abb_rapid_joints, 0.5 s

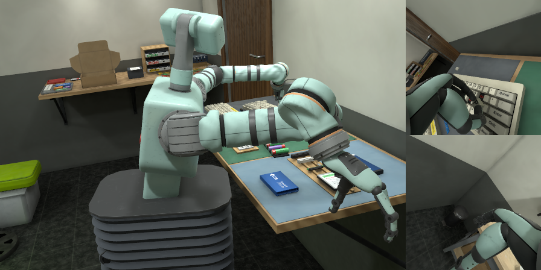R joints 103 24 82 111 -30 -114 -18, 380 -590 1052, 0 0 -100, 60 -80 0, 81, tips 13 -10 103, 18 89 104, 3 90 105. L joints 41 88 -29 81 87 -106 125, 494 630 886, 0 -1 -100, -8 -100 1, 5, tips 15 -24 91, 16 -48 92, 6 -37 55. Torso joints 170. Base. Camera 151 -1114 1413, -2 94 -35, 100 -2 -9
T_ROB_R: MoveAbsJ [102.5,23.9,81.6,111.3,-30.3,-114.4,-17.5], vmax, fine, tool0;
T_ROB_R: g_MoveTo 80.6;
T_ROB_R: Set_thumb [12.7,-10.3,103.3];
T_ROB_R: Set_index [17.8,89.0,104.3];
T_ROB_R: Set_middle [3.4,89.6,105.3];
T_ROB_L: MoveAbsJ [41.1,88.1,-28.7,81.2,87.3,-106.2,124.8], vmax, fine, tool0;
T_ROB_L: g_MoveTo 5.4;
T_ROB_L: Set_thumb [15.2,-24.5,91.5];
T_ROB_L: Set_index [15.5,-48.1,92.3];
T_ROB_L: Set_middle [5.7,-36.8,54.9];
Set_torso [170.4];
Set_base [0.0,0.0,0.0];

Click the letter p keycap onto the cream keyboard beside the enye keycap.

T_ROB_R: MoveAbsJ [102.6,23.9,81.6,111.3,-30.3,-114.4,-17.6], vmax, fine, tool0;
T_ROB_R: Set_thumb [12.6,-10.3,103.3];
T_ROB_L: MoveAbsJ [54.1,75.6,-34.4,56.6,87.0,-121.8,143.7], vmax, fine, tool0;
T_ROB_L: g_MoveTo 0.0;
T_ROB_L: Set_thumb [15.5,-29.1,89.8];
T_ROB_L: Set_index [16.4,-43.0,89.5];
T_ROB_L: Set_middle [5.7,-36.8,55.6];
